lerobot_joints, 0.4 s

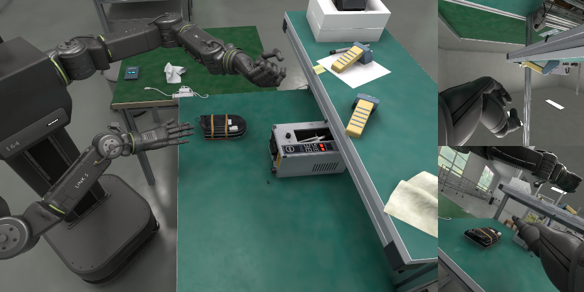R joints 59 1 -80 103 27 -45 53, 374 271 117, 1 53 -85, 51 73 46, 24, tips 47 87 63, 22 118 84, 4 128 86, -15 122 82, -33 101 74. L joints 90 76 -80 99 -15 -17 -32, 639 425 434, 70 35 62, -66 64 39, 6, tips 15 -26 90, 15 -53 92, 5 -36 62, -8 -34 56, -18 -33 50. Torso joints 605. Camera 875 -66 785, -42 48 -77, 76 65 -2
{"right_j1.pos": 59.0, "right_j2.pos": 1.0, "right_j3.pos": -80.3, "right_j4.pos": 103.2, "right_j5.pos": 27.1, "right_j6.pos": -45.3, "right_j7.pos": 52.6, "right_grip.pos": 29, "right_thumb_x.pos": 47.1, "right_thumb_y.pos": 87.2, "right_thumb_z.pos": 62.6, "right_index_x.pos": 22.5, "right_index_y.pos": 118.2, "right_index_z.pos": 84.4, "right_middle_x.pos": 4.1, "right_middle_y.pos": 128.4, "right_middle_z.pos": 85.7, "right_ring_x.pos": -14.8, "right_ring_y.pos": 121.6, "right_ring_z.pos": 81.8, "right_little_x.pos": -33.4, "right_little_y.pos": 101.4, "right_little_z.pos": 73.9, "left_j1.pos": 90.3, "left_j2.pos": 76.1, "left_j3.pos": -79.5, "left_j4.pos": 99.4, "left_j5.pos": -14.8, "left_j6.pos": -17.5, "left_j7.pos": -32.2, "left_grip.pos": 7, "left_thumb_x.pos": 14.5, "left_thumb_y.pos": -26.2, "left_thumb_z.pos": 90.4, "left_index_x.pos": 14.7, "left_index_y.pos": -53.0, "left_index_z.pos": 92.0, "left_middle_x.pos": 5.4, "left_middle_y.pos": -36.2, "left_middle_z.pos": 62.5, "left_ring_x.pos": -8.2, "left_ring_y.pos": -33.8, "left_ring_z.pos": 55.6, "left_little_x.pos": -18.1, "left_little_y.pos": -33.0, "left_little_z.pos": 50.2, "t1.pos": 604.8}

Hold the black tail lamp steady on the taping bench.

{"right_j1.pos": 73.8, "right_j2.pos": -10.0, "right_j3.pos": -92.2, "right_j4.pos": 88.8, "right_j5.pos": 45.8, "right_j6.pos": -40.5, "right_j7.pos": 36.9, "right_grip.pos": 30, "right_thumb_x.pos": 46.8, "right_thumb_y.pos": 87.3, "right_thumb_z.pos": 62.6, "right_index_x.pos": 22.8, "right_index_y.pos": 120.6, "right_index_z.pos": 81.2, "right_middle_x.pos": 4.1, "right_middle_y.pos": 128.5, "right_middle_z.pos": 85.5, "right_ring_x.pos": -15.0, "right_ring_y.pos": 121.6, "right_ring_z.pos": 81.7, "right_little_x.pos": -33.3, "right_little_y.pos": 103.8, "right_little_z.pos": 71.6, "left_j1.pos": 97.5, "left_j2.pos": 66.2, "left_j3.pos": -93.1, "left_j4.pos": 89.4, "left_j5.pos": 22.4, "left_j6.pos": -33.8, "left_j7.pos": -44.3, "left_grip.pos": 7, "left_thumb_x.pos": 14.6, "left_thumb_y.pos": -25.9, "left_thumb_z.pos": 89.9, "left_index_x.pos": 14.5, "left_index_y.pos": -53.2, "left_index_z.pos": 92.0, "left_middle_x.pos": 5.4, "left_middle_y.pos": -36.1, "left_middle_z.pos": 62.5, "left_ring_x.pos": -8.2, "left_ring_y.pos": -33.8, "left_ring_z.pos": 55.7, "left_little_x.pos": -17.6, "left_little_y.pos": -32.1, "left_little_z.pos": 49.8, "t1.pos": 604.8}
